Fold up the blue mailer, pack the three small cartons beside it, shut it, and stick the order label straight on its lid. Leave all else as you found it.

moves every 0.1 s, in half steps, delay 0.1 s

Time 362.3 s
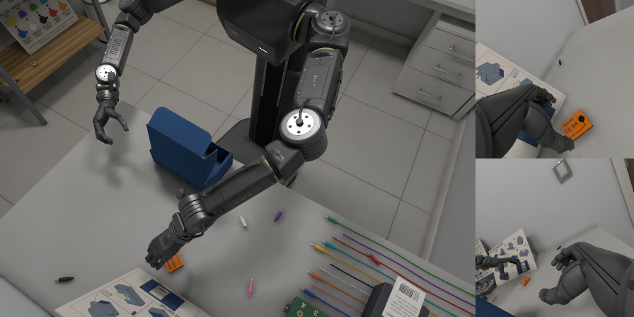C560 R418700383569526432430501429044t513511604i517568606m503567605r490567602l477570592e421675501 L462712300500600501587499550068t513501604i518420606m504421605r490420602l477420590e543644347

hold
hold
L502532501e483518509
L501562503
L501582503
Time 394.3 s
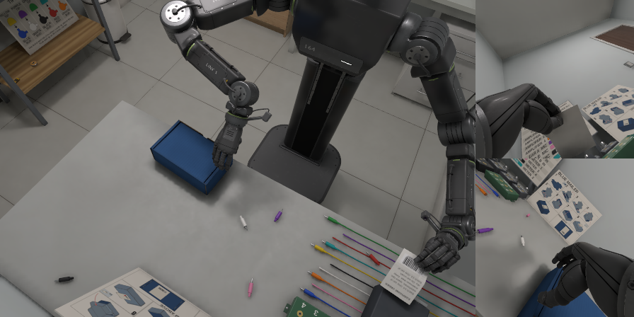C560 R503705366496599491460490409054t513506604i518573605m503573606r489573602l477573592e465651449 L616695293420523445519597512000t513466604i518458605m504457605r490460601l477460592e674692388

L414466585490494517500
L437472561493494512500
L465482537
hold
L496498507
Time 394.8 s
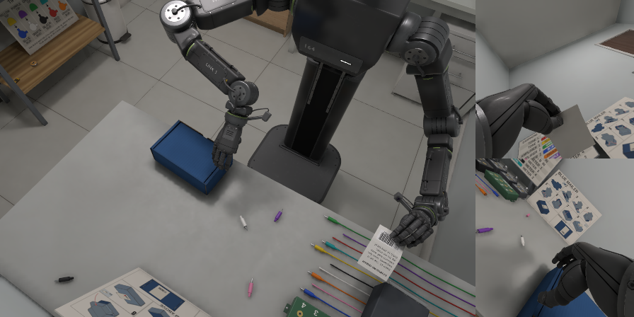C560 R503705366496599490460490409054t513506604i518573605m503573606r489573602l477573592e465651449 L605690304420515441512599509000t513466604i518458605m504457605r490460601l477460592e670698397

hold
hold
B500499500
B497491500
Lt502488496m500506497 B492477500
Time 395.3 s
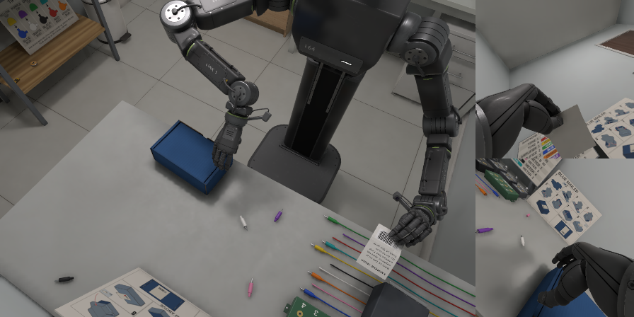C560 R503705366496599491460490409054t513506604i518573605m503573606r489573602l477573592e464651450 L604691304420514442511599509000t513466604i518458605m504457605r490460601l477460592e669698398

B487463500
B484455500
B483454500
B486461500
B491474501
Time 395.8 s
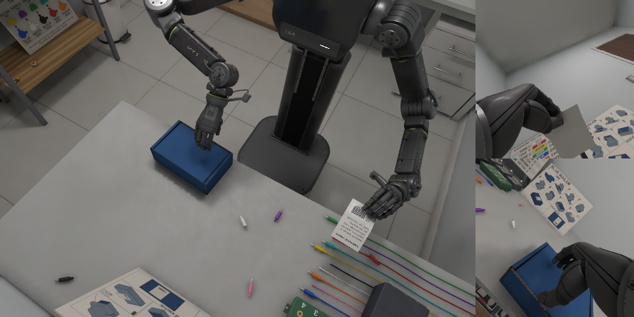C560 R487705386496599490460489409054t513506604i518573605m503573606r489573602l477573592e450651468 L588689324420514441512599508000t513466604i518458605m503458605r490460601l477460592e654698416

B496489501
hold
hold
hold
hold
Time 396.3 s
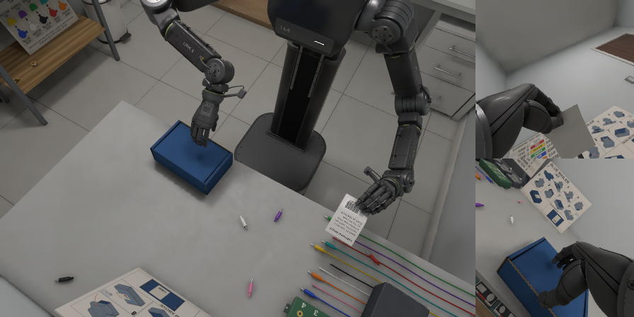C560 R487705386496599491460490409054t513506604i518573605m503573606r489573602l477573592e448651470 L588690325420514441511599509000t513466604i518458605m503458605r490460601l477460592e653698419

hold
hold
hold
hold
hold
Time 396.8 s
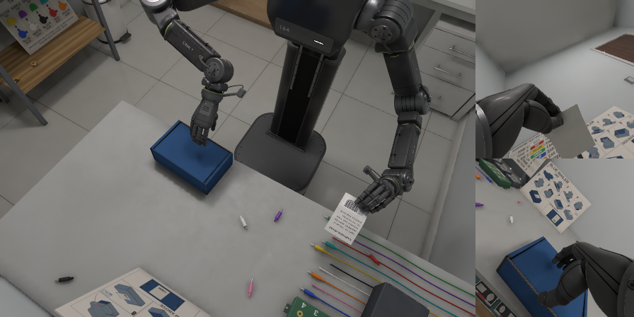C560 R486705387496599491460490409054t513506604i518573605m503573606r489573602l477573592e448651470 L587690325420514441512599508000t513466604i518458605m503458605r490460601l477460592e653698419

hold
hold
Le519482488
Le537464475
Le549448466
Le551442460
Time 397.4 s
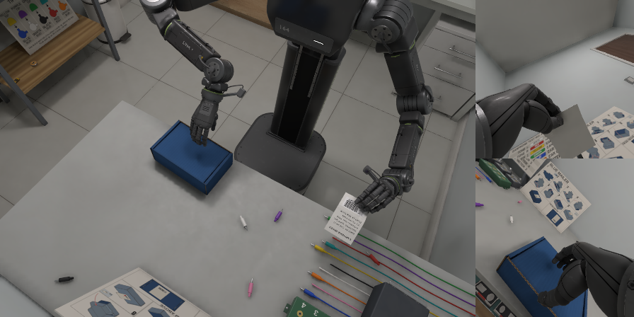C560 R486705387496599490460490409054t513506604i518573605m503573606r489573602l477573592e448651470 L587690325420514442511599508000t513466604i518458605m503458605r490460601l477460592e657694416

Le546436455
Le542432450
Le537430447
Le532428445
Le524426442
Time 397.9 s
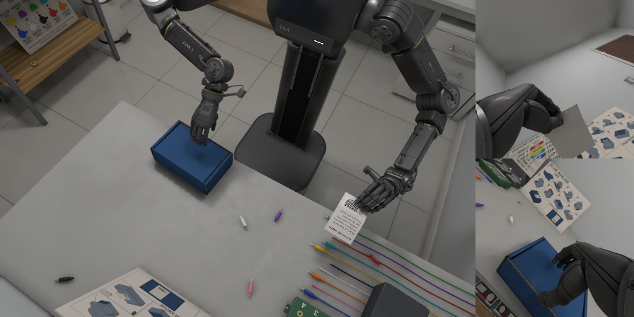C560 R486705387496599490460490409054t513506604i518573605m503573606r489573602l477573592e448651470 L587690325420514442511599508000t513466604i518458605m503458605r490460601l477460592e666681407

Le517426443
Le510428443
Le505434447
Le500440452
Le495446456
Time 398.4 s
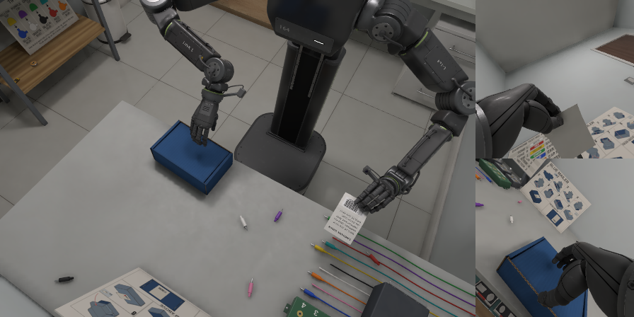C560 R486705387496599491460490409054t513506604i518573605m503573606r489573602l477573592e448651470 L587690325420514442511599508000t513466604i518458605m503458605r490460601l477460592e668667396

R486496508502494501500 L486494508495500501500e487470463
R461492519505482503500 L451484520482504508500e472512472
R436488530510470506500 L412474533469508514500e453552478
R425484538512460507500 L384466542460510518500e434576478
R425484542514456508500 L368462544459512520500e421582477
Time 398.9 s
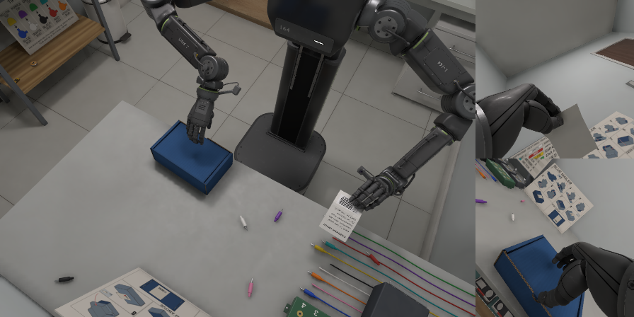C560 R480704390495600494470492405054t513506604i518573605m503573606r489573602l477573592e445647477 L579688328418504442506600498000t513466604i518458605m503458605r490460601l477460592e662670390

R431486544514456508500 L363462546461510519500e412578477
R437488542514456508500 L362466548465510517500t503488495i499508497m501506496e405572477
R442490541513456510500 L362472552471508514500e403564481
R445492535513456510500 L361478556481508510500e404558486
R449496533513456510500 L361486561e407552493
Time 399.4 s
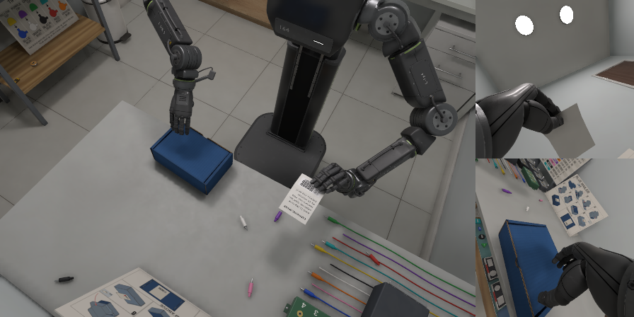C560 R467702398489599501500501400054t513506604i518573605m503573606r489573602l477573592e443640490 L552680337416481449494596474000t513467604i518458605m504459604r490460601l477460592e644684386

R457498526511462509500 L363496566e409550501
L366504573504500498500e413550510
L370512578508500493500
L374518582514498492500
L378526587518498489500
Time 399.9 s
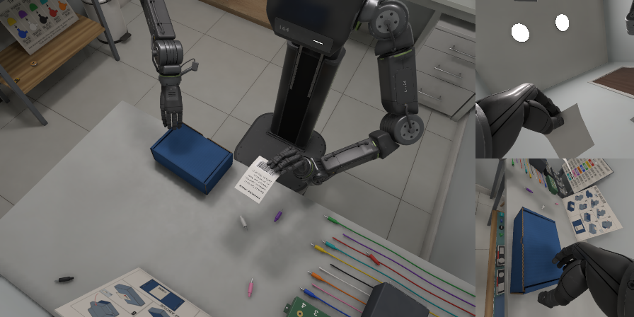C560 R460702402485599504519507402054t513506604i518573605m503573606r489573602l477573592e443638493 L525681350416480450493596473000t514467604i518458605m504459604r490460601l477460592e627694388

L381530591520498489500
L384536593523496488500e416550558
R502498501 L388540595524496486500
L390542596527496485500
R502498501 L391544597528496484500e410536577
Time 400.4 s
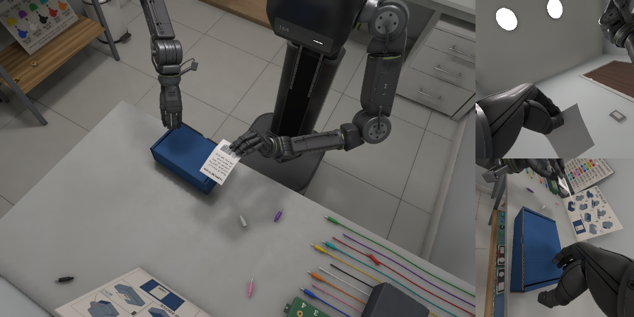C560 R460702402485599505519508402054t513506604i518573605m503573606r489573602l477573592e443638493 L501687367416493446500599487000t514467604i518458605m504459604r490460601l477460592e610704400

L393544598528496484500e407530582
L395548599530496485500e405522589
L412540585526496487500e416514581
L443528559
L473514531
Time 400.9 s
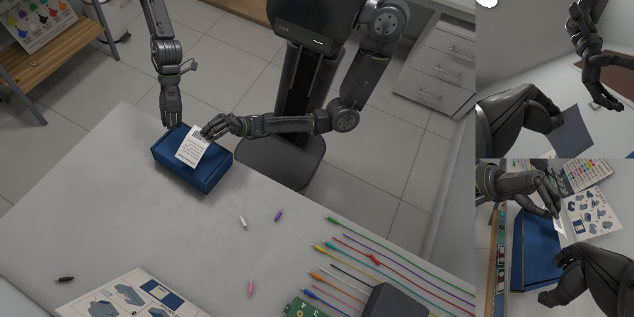C560 R460702402485599504519507402054t513506604i518573605m503573606r489573602l477573592e443638493 L480697385418511444509599505000t514467604i518458605m504459604r490460601l477460592e593708415

hold
hold
L502500501501500498500
hold
hold
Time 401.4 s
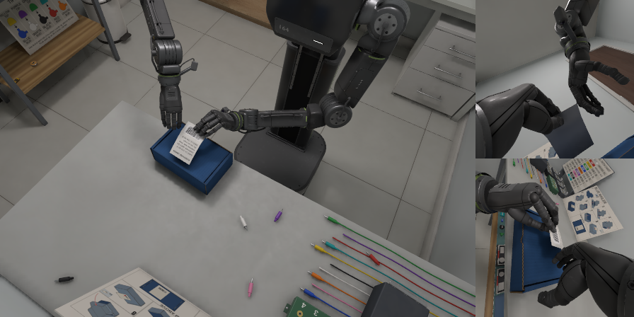C560 R460702402485599505519507402054t513506604i518573605m503573606r489573602l477573592e443638493 L478698387418514444511599508000t514467604i518458605m504459604r490460601l477460592e592708417

hold
L503512495500502500500
L503526490500506500500
L503534490
R505500496 L506536494
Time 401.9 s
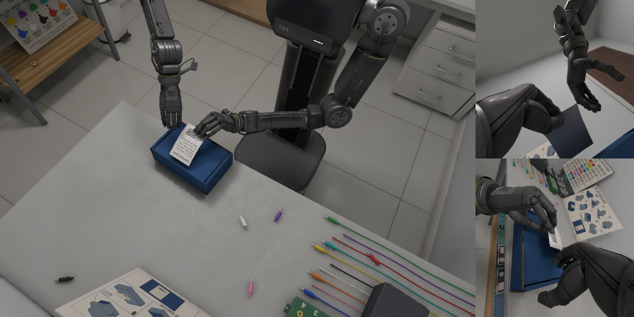C560 R460702402485599504519507402054t513506604i518573605m503573606r489573602l477573592e443638493 L478701386417514445512599507000t514467604i518458605m504459604r490460601l477460592e592708415

R517506478 L506532501507502495500
R530514455 L508530507514502492500
R543520437502498501500 L508530509519500488500
R545524429 L508528509519500488500
R544528435 L508524507517500487500
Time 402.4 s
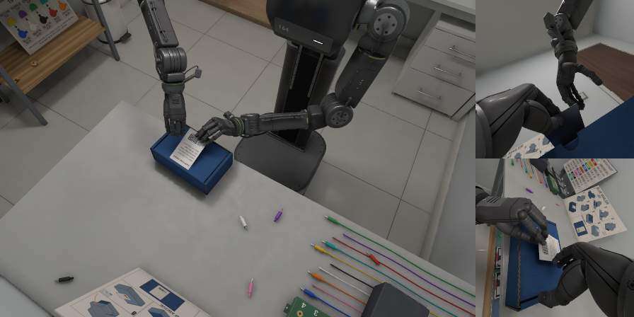C560 R465705393485599505520508402054t513506604i518573605m503573606r489573602l477573592e444640482 L479708387418523448517597515000t514467604i518458605m504459604r490460601l477460592e593709418

R539530444500500500500 L508520507515500490500
R530534460 L506516506512500491500
R522536474 L504514505510500494500
R515536486
R510534494 L503502502504500498500
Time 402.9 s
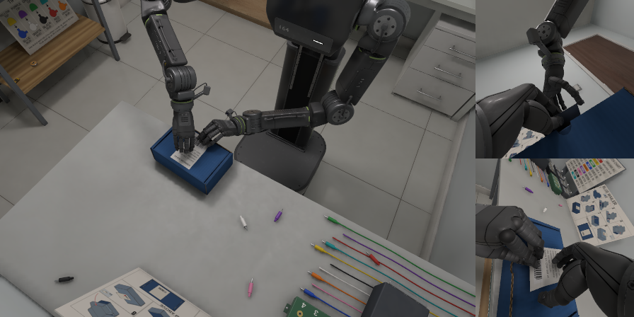C560 R470712385485599506520509402054t513506604i518573605m503573606r489573602l477573592e446644472 L480712388419532450523595523000t514467604i518458605m504459604r490460601l477460592e595710421

R505522499 L503500502
Ri500502500 Lt501488496m499504498
R501518503
Ri501503500
Ri501504500
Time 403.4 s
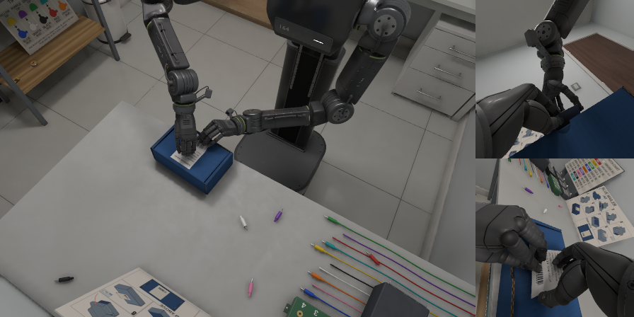C560 R471713384485599503520506402053t513506604i517570605m503573606r489573602l477573592e446645472 L480712388420533450524594524000t513467604i518458605m503459604r490460601l477460592e595710422

Ri502505501
Lt501491497i499506498m501502499
Ri502506501 L501494498t500497499i500502499m500501499
L501492498t500501500i500499500m500499500r500499500
Ri503507501 L499488497t500501500r500498500l500498500
L499488497r500499500l500499500
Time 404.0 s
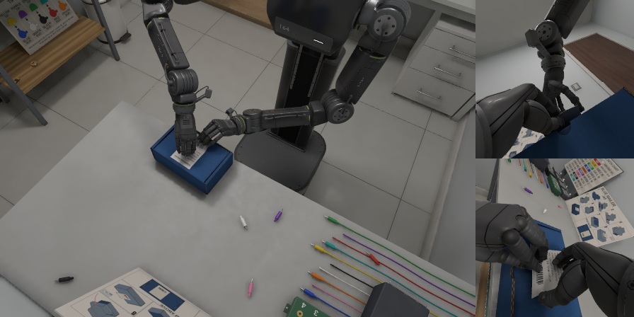C560 R471713384485599503520506402053t513506604i517570605m503573606r489573602l477573592e446645472 L480711388420533450524594524000t513470605i517459605m503458604r490459601l477460592e595710422

Ri503508501 L498488496i500498501m500499500r500499500l500498500
L499488497t501499499i500495501m500498500r500498500l500498500
Ri503509500 L499488497t501505499i500485500m500491500r500493500l499490500
Ri503510500 L499490497t501500499i500490501m500496501r500495501l499494500
L499490497t501504499i500491499m500492501r500492501l500490500
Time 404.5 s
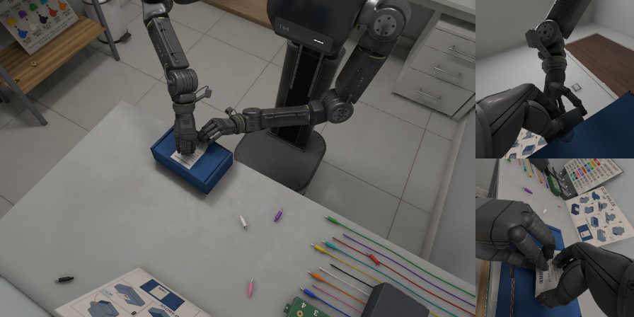C560 R471713384485599503520506402053t512506604i517570606m503573606r489573602l477573592e446645472 L479709388420533450524594524012t512475605i517450606m503452604r490454601l476452592e594710422

Ri503510500 L500490496i500498500m500497501l500494500
Ri503511500 L500490496t501507499i500494499m500491500r499490500l500492500
Ri503511499 L499490497t501512499i500490500m500488500r500490500l500489500
Rt501499500 L502494501t501513499i500489500m500488500r500491500l500490500
Ri503512499 L507496504t501511499r500491500l500490500
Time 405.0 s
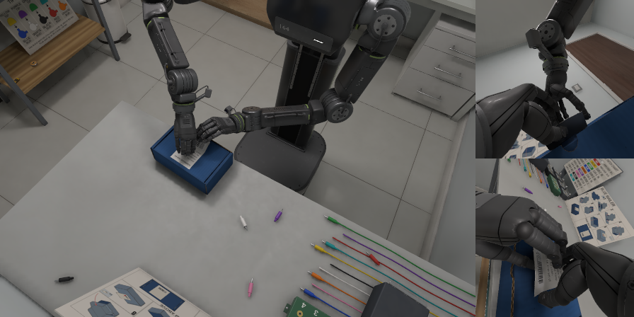C560 R471713385485599503520506402054t513506604i518571605m503573606r489573602l477573592e446645472 L479707387420533450523594524036t513488604i517439606m503439605r490441602l477439592e594710423

L509498508t501507499
Rt499500500 L512500511
Rt500501500i503512499 L515502518t501503500
Ri503513499 L518502522t501502500e518506508
Re503496488 L520502525
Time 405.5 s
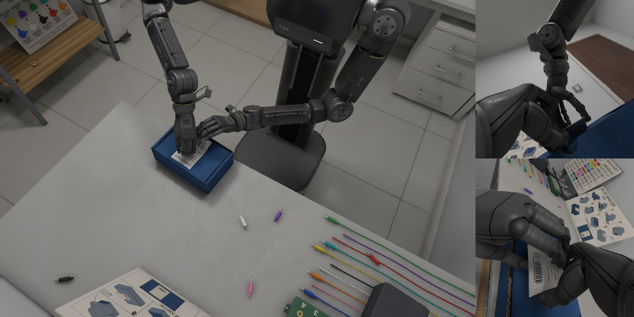C560 R471713384486599503520506402054t513506604i519571605m503573606r489573602l477573592e446645472 L480707389420532450523594524043t511491604i517436606m503436605r490435602l476433592e595711424

Ri501514499 L525500524t504501500
L551494511502508501500t505501500
L579486495503514502500t506500500
Ri497513499 L596470474504516500500
L598458457503514499500t502497500
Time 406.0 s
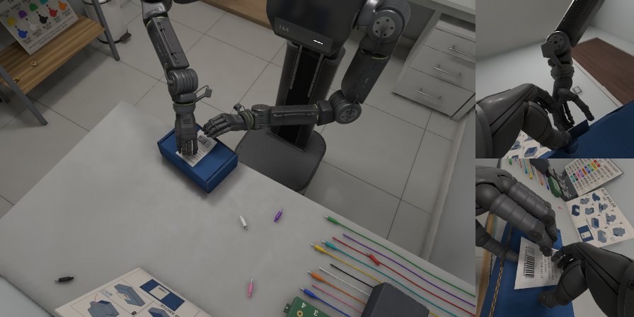C560 R471713385486599503521505402058t513506604i520580605m503573606r489573602l477573592e446644472 L490705390417532455524594523043t515491604i517436606m503436605r490435602l476433592e607712423

Ri497504499 L587452441502506501500t498496500e581490475
R496514500i497502500 L577452431500498500500t498495500e566490482
R496502500i497500500m501500499 L573460425498490499500t498496500e552492493
R495486501i497499500 L571472425498484499500
R496478500i498497501 L552482445497486501500
